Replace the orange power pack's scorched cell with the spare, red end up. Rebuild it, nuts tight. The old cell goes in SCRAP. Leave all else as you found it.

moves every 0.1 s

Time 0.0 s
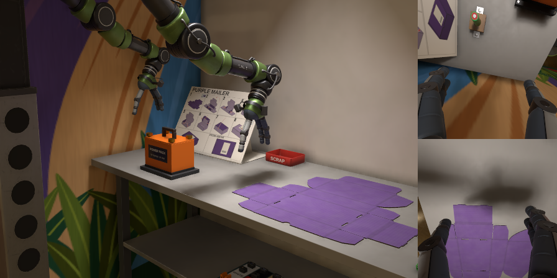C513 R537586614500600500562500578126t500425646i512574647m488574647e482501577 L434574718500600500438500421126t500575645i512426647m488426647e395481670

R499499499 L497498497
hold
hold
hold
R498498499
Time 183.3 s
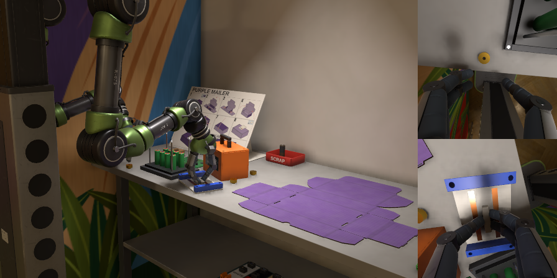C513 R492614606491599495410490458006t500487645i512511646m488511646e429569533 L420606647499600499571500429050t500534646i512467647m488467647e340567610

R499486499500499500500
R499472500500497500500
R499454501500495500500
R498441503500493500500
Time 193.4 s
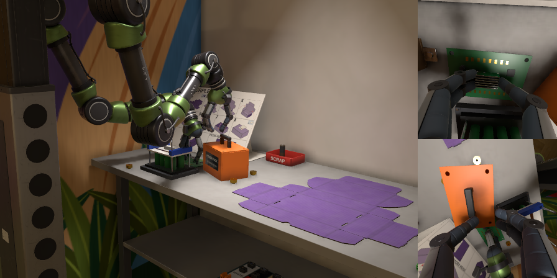C513 R505578642490599495411489456028t500477645i512522647m488522647e456566574 L483615677500600500570500429035t500526645i512474647m488474646e396563645

R519498497 Lt500484495i500514496m500514496
hold
R503499499
R500499499500500500500
hold
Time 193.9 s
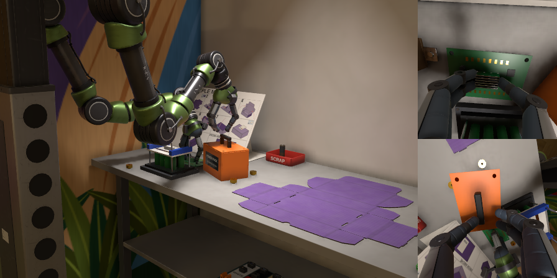C513 R510578641490599496410490458028t500477645i512522647m488522647e458565575 L483615676500600500570500429035t500525645i512474647m488474646e396563645

hold
L499486500
L499472500
L499454499
L498442498
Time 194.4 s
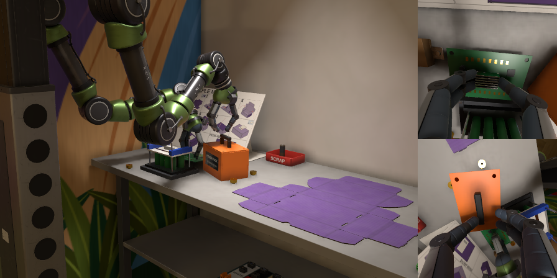C513 R510578641490599496410489458028t500477645i512522647m488522647e458565575 L483608677500600500570500429035t500525645i512474647m488474646e396563646

L495435495
L490432492
L483435486500500499500
L475439479
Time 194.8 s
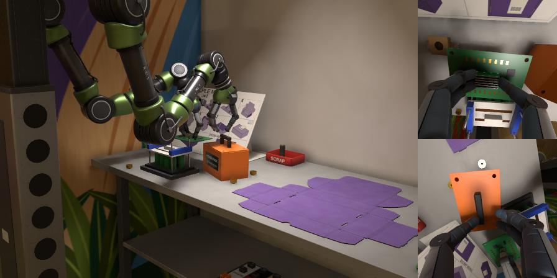C513 R510578641490599496410489458028t500477645i512522647m488522647e458565575 L481590675500600500570500429035t500525645i512474647m488474646e397562646

L466448471501500496500
L458457464502500495500
L452468460502500494500
L451477458501500495500
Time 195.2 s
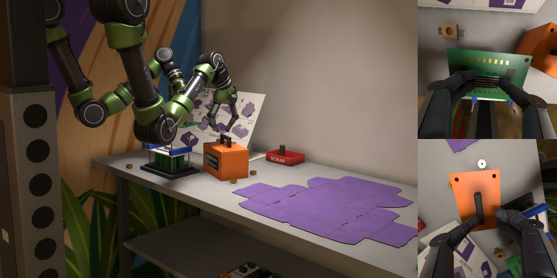C513 R510578641490599496410489458028t500477645i512522647m488522647e458565575 L469573665506600502570498429035t500525645i512474647m488474646e391565642

L456493462500500498500
L464509468499500501500
L477520479498500506500
L487522488497500508500
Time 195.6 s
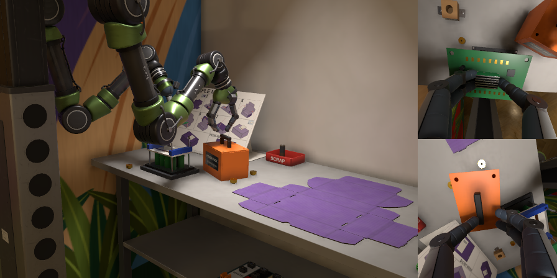C513 R510577641490599496410489458028t500477645i512522647m488522647e459565575 L458573654506600502570497429035t500525645i512474647m488474646e379569635

L495517495497500507500
hold
L499503499499500502500
hold
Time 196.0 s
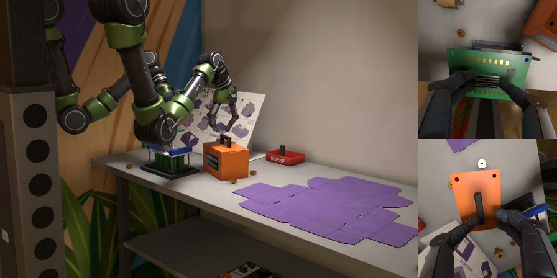C513 R511578641490599496410489458028t500477645i512522647m488522647e459565575 L456578653500600499570499429035t500525645i512474647m488474646e379569634

R499499499
hold
hold
L504500494501500500500
L509500489501500501500
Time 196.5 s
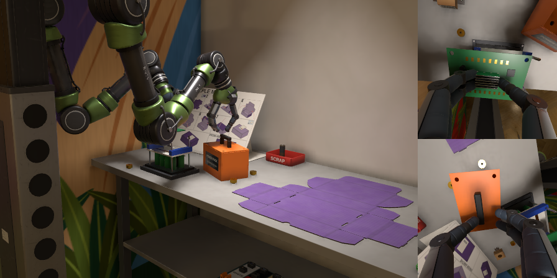C513 R511578641490599496410489458028t500477645i512522647m488522647e459565575 L457578653500600499570500429035t500525645i512474647m488474646e379569634

L514500484502500501500
L515500482
L513503485
L509504489501500500500
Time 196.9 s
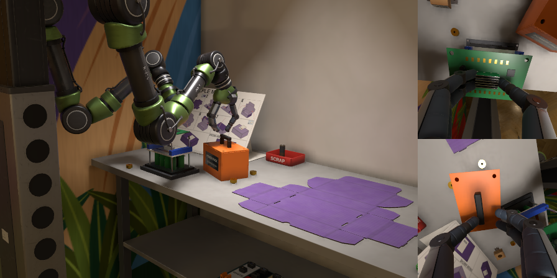C513 R511578641490599496410489458028t500477645i512522647m488522647e459565575 L461578648499600501570502429035t500525645i512474647m488474646e382569634

L504504494
hold
L500501498
hold
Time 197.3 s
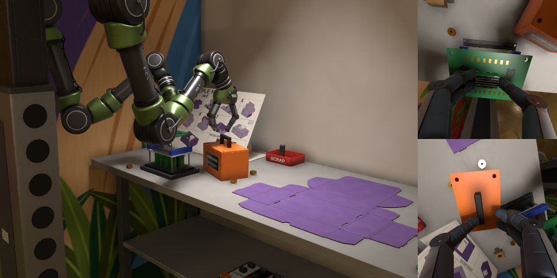C513 R511577641490599496410489458028t500477645i512522647m488522647e459565575 L462579647498600502570502429035t500525645i512474647m488474646e382569633

hold
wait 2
L499501500
L499504500
L499506500t500485496i500515496
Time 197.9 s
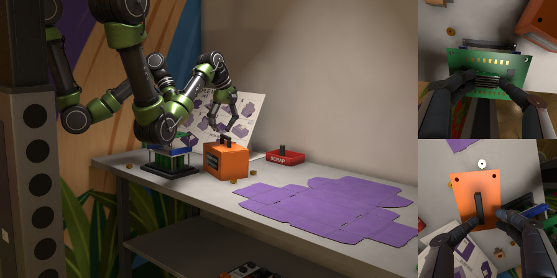C513 R511578641490599496410489458028t500477645i512522647m488522647e459565575 L462580647499600502570502429035t500525645i512474647m488474646e382569633

L499507499
L499507499
L499507499
hold
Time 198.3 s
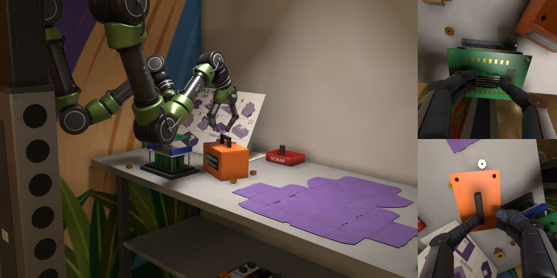C513 R511577641490599496410489458028t500477645i512522647m488522647e459565575 L462583647499600502570502429035t500526645i512474647m488474646e380569633

hold
hold
hold
R504496498 L499509500
R509493497 L499518500
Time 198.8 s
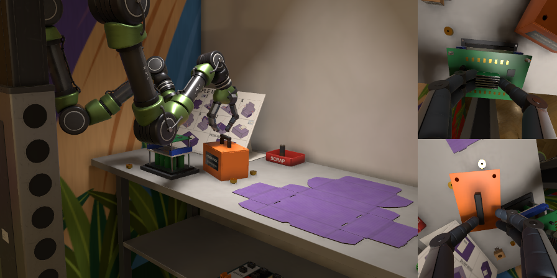C513 R511577641490599496410489458028t500477645i512522647m488522647e459565575 L463584647499600502570502429035t500526645i512474647m488474646e380569632

R510494497 L499522499
R508497497 L499520499t500488497i500511497m500510498
R504499498 L499513499t500496499i500504499m500503499
L499508500t500501500i500499500m500499500
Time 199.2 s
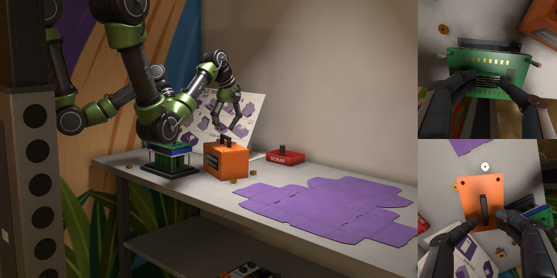C513 R514576641490599496410489458028t500477645i512522647m488522647e460564576 L462590647498600502570502429035t500526645i512474647m488474646e377570631

Lt500502500i500498500m500498500
Lt500503500i500497500m500497500
Lt500504500i500496500m500496500
Lt500505500i500495500m500496500
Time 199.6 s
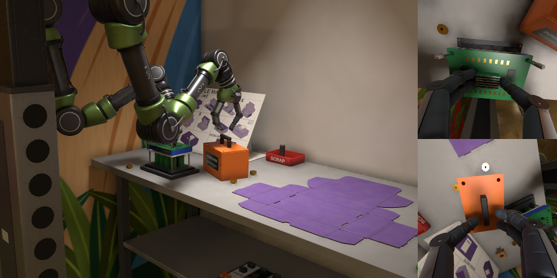C513 R514576641490599496410489458028t500477645i512522647m488522647e460564576 L462591647499600502570502429042t500530645i512471647m488471646e377570631

Lt500505500i500497500
Lt500505500
hold
hold
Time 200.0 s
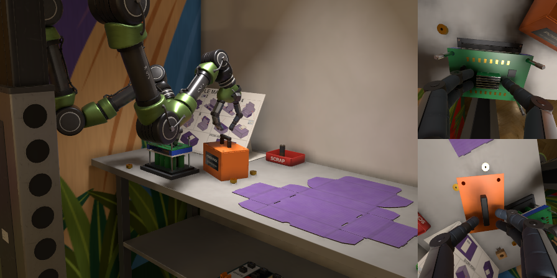C513 R514576641490599496410489458028t500477645i512522647m488522647e460564576 L462591647499600502570502429050t500535645i512468647m488468646e377570631

hold
R500509499 L499486499t500497500i500505500m500504500
R501518499500499500500 L499473502t500489500m500505500
R501524499 L497464517i500505500
R500523499t500504500i500496500m500495500 L495465535t500495500i500505500m500505500
